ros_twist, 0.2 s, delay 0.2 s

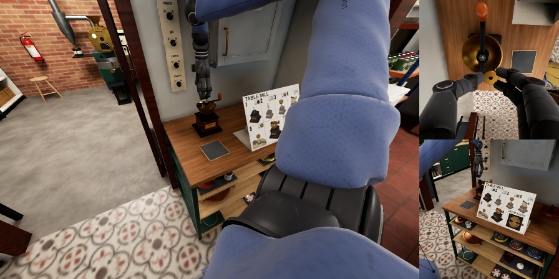R 671 -586 254, 0 2 -100, -94 35 0, 20, tips 0 -21 176, 15 22 177, -15 20 177. Base. Head -46 40. Camera 113 -69 577, 53 -55 -65, -72 -70 0

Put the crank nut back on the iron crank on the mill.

twist: {linear: {x: 0.003, y: -0.007, z: 0.000}, angular: {x: 0.00, y: 0.00, z: 0.00}}
gripper: {position: 0.006}
thumb: {thumb_x: 0.000, thumb_y: 0.000, thumb_z: 0.000}
index: {index_x: 0.000, index_y: 0.000, index_z: 0.000}
middle: {middle_x: 0.000, middle_y: 0.000, middle_z: 0.000}
cmd_vel: {linear: {x: 0.000, y: 0.000}, angular: {z: 0.00}}
head: {pan: 0.00, tilt: 0.00}
